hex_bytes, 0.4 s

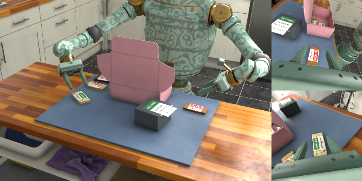R -256 702 1369, 44 57 -70, -85 -1 -53, 63. L 297 652 1248, -72 59 37, 45 0 89, 64. Base. Camera 774, 1 47 88, 100 -1 0

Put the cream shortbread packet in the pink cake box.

6EF8089BC8008008006C38008008008008008006BC800800800
